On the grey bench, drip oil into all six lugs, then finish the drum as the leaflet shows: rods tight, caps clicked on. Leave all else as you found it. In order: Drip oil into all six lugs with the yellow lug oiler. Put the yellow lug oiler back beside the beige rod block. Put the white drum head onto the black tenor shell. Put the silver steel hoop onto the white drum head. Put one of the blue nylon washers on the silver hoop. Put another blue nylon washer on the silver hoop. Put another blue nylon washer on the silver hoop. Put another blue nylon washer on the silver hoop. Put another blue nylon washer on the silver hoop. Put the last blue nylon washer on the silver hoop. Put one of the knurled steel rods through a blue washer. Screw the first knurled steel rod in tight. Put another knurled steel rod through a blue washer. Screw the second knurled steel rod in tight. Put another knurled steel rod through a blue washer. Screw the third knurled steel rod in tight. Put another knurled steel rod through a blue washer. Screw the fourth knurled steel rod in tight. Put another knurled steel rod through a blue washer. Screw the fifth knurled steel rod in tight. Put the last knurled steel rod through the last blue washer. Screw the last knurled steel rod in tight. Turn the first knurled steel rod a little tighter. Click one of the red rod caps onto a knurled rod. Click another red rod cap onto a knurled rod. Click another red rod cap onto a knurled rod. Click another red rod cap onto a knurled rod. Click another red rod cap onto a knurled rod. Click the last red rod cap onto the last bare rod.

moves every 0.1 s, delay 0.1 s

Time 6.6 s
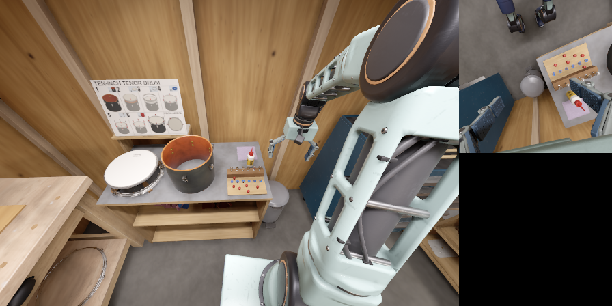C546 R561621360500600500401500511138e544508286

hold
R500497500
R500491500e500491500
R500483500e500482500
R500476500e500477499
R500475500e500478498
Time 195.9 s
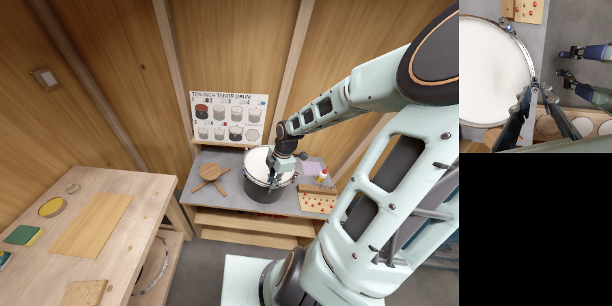C546 R546643345501600500536500407023e555509285

R500500500500442500500
R500500500500446500485
R500500500500466500500
R500500500500488500500
hold
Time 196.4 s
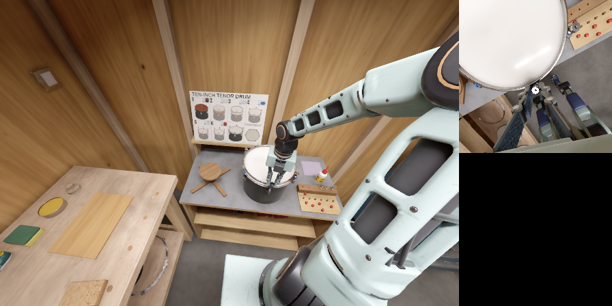C546 R546643345501600500594499466015e562511284

hold
hold
R500500500500504500500
R500500500500524500500
R500500500500546500500
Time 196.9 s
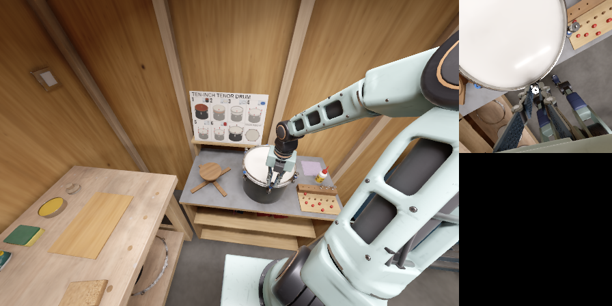C546 R547643345501600500591499460015e562511284

R500500500500556500500
R500500500500559500500
R500500500500559500500
R500500500500559499500
R500500500500558499500
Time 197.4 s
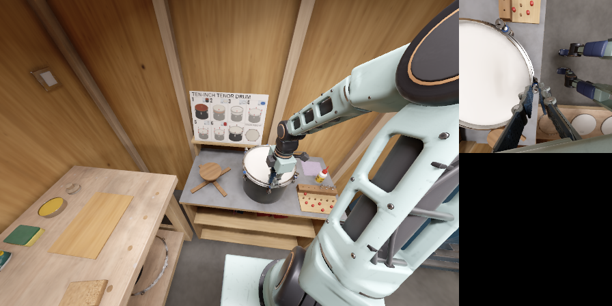C546 R546643345500600500509500400015e554509285

R500500500500558500500
R500500500500559500500
R500500500500559500500
R500500499500559500500
R500500499500558500500
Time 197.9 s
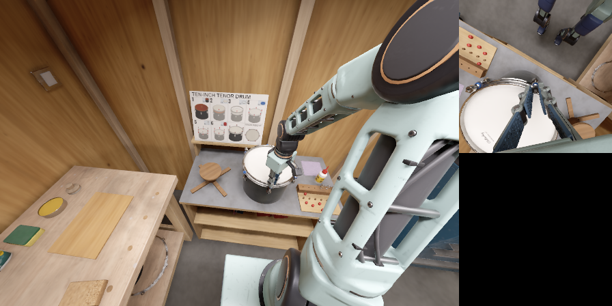C546 R546643345500600500416500446015e548508285

R500500499500559500500
R500500499500559500500
R500501499499558500500
R499501499499559500500
R499501499500559500500e495500501
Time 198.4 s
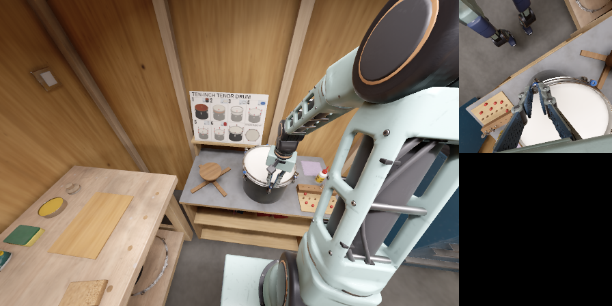C546 R546643345500600500409500541015e543508286

R499501499500558500500
R499501499500559500500
R499501500500559500500
R499501500500558500500
R499501500500559500500
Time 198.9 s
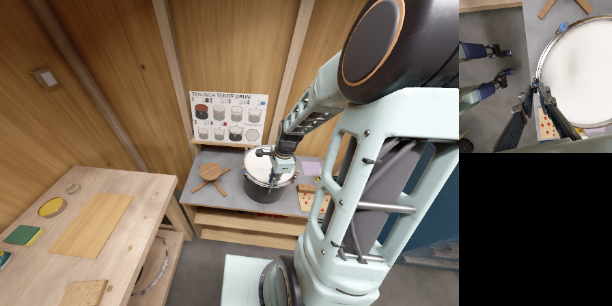C546 R546643345500600500506500600015e538508287

R499501500500559500500
R499501500500559500500
R499501500500558500500
R499501500500555500500
R499501500500535500500
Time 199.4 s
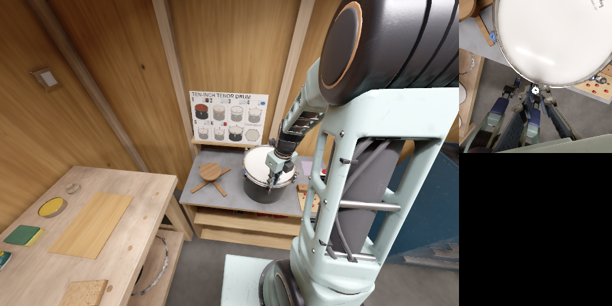C546 R546643345500600500591500540015e533508287

hold
hold
hold
R500501500500499500510
R500501500500499500508
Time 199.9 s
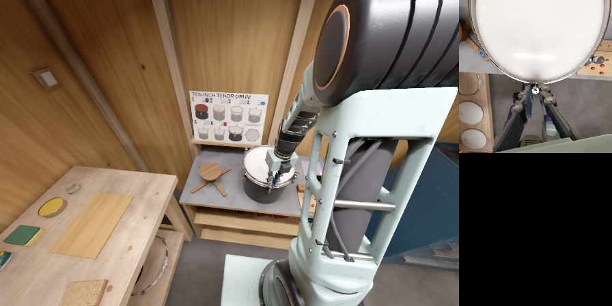C545 R546643345500600500598500520015e532508288

R500500500
R500499500500500500500
R500500500500487500500
R500500500500463500500
R500500500500447500500
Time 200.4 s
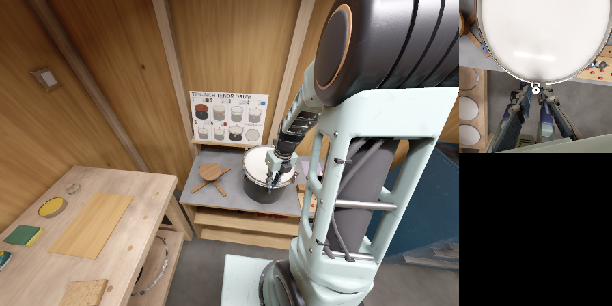C546 R546643345500600500594500535023e532508288

R500500500500442500500
R500500500500441500500
R500500500500441500500
R500500500500442501500
R500500500500442501500
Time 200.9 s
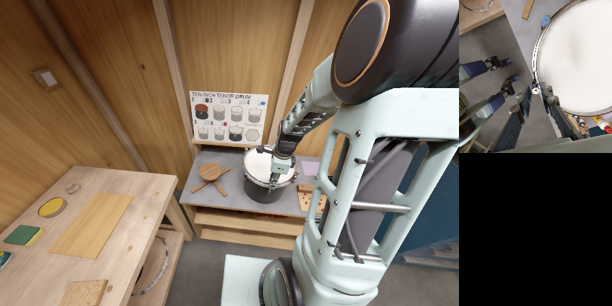C546 R546643345500600500513500599023e537508287

R500500500500441500500
R500500500500441500500
R500500500500441500500
R500500500500442500500
R500500500500442500500
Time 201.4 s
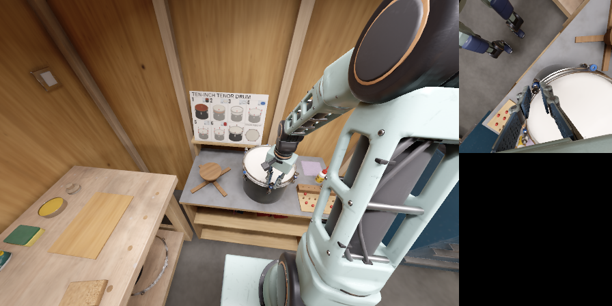C546 R546643345500600501417500556023e541508286

R500500500500441500500
R500500500500441500500e513501499
R500500500500442500500
R500500500500442500500
R500500500500442500500
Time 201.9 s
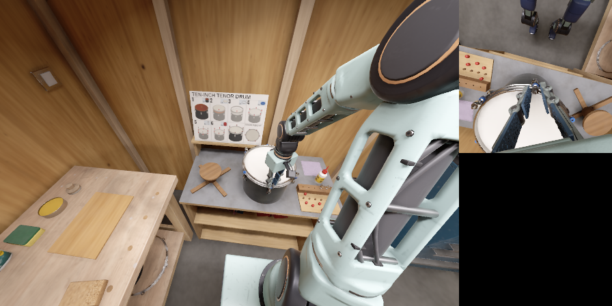C546 R546643345500600500408500461023e547508286

R500500500500441500500
R500500500500442500500
R500500501500441500500
R500500500500441500500
R500500500500441500500
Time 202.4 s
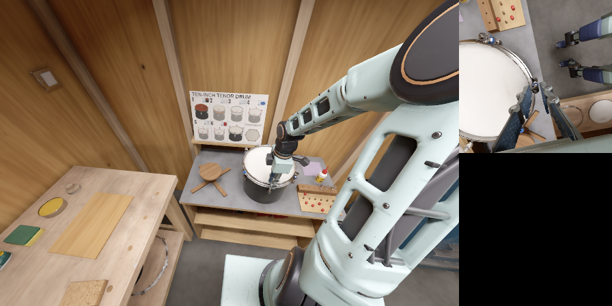C546 R546643345500600500504500400023e553509285

R500500500500442500500
R500500500500442500500
R500500500500441500500
R500500500500454500485
R500500500500478500500
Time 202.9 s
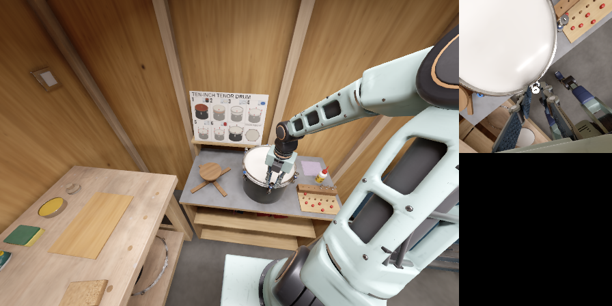C546 R546643345500600500590500456023e561511285

hold
hold
hold
hold
R500500500500514500500
R500500500500537500500
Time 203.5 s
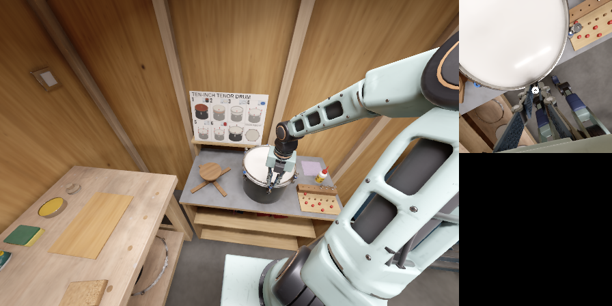C546 R546643345501600500594499466015e562511285

R500500500500553500500
R500500500500558500500
R500500500500558500500
R500500500500558500500
R500500500500558500500
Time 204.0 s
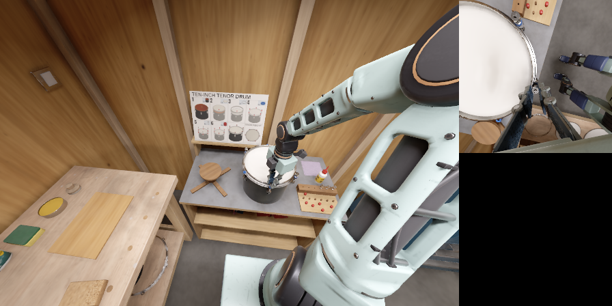C546 R546643345500600500531500405015e555510285

R500500500500558499500
R500500500500558499500
R500500500500558500500
R500500499500559501500
R500500499500559500500
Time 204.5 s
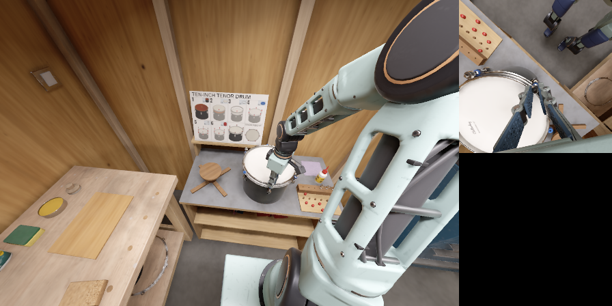C546 R546643345500600500438501422014e548508286

R500500499499559500500
R500500499499558500500
R500500499500558500500
R499500499500559500500
R499500499500559500500e495500501
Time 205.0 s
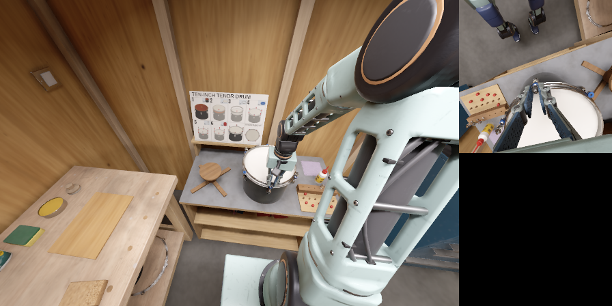C546 R546643345500600500402500520014e543508286

R499501499500559500500
R499501499500559500500
R499501499500558500500
R499501500500558501500
R499501500500558501500
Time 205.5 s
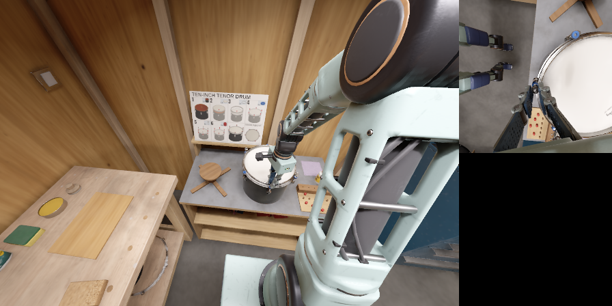C546 R546643345500600500484500599014e539508287

R499501500500559500500
R499501500500558500500
R499501500500559500500
R499501500500559500500
R499501500500546500500
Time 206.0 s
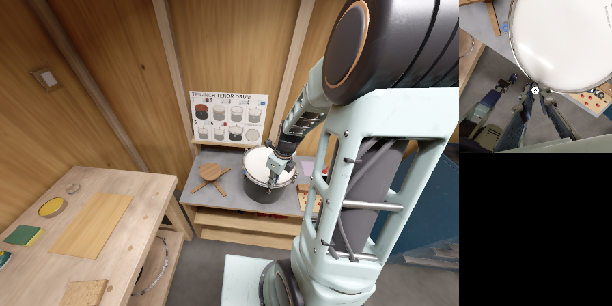C545 R546643345500600501581500559014e534508287

R499501500500522500500
hold
hold
R500501500500500500510
R500501500500500500508
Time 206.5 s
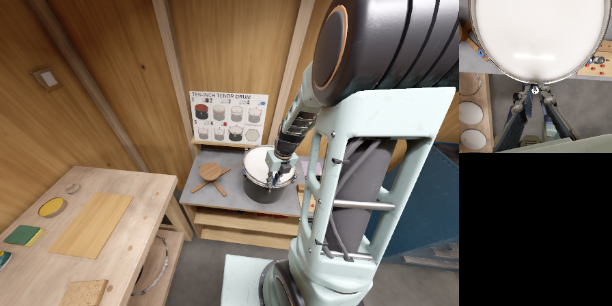C546 R546643345500600501598500521014e531508288

hold
hold
R500499500500495500500
R500499500500475500500
R500500501500454500500
